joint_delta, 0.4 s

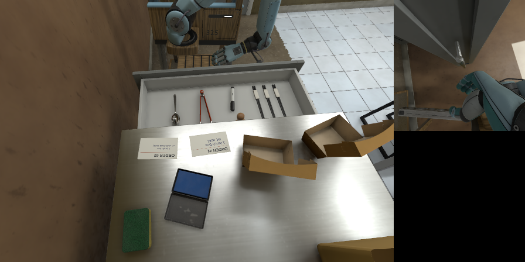R joints -76 43 9 132 -22 76 144, 326 132 3, -24 -65 -72, 69 -64 34, 46, tips 15 16 124, 21 77 125, 4 78 126, -12 78 122, -27 80 109. Torso joints 473. Camera 1126 43 702, -48 -2 -88, -3 100 -1

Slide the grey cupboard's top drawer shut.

R499514497496497490503501t500500500i500500500m500500499r500500500l500500500
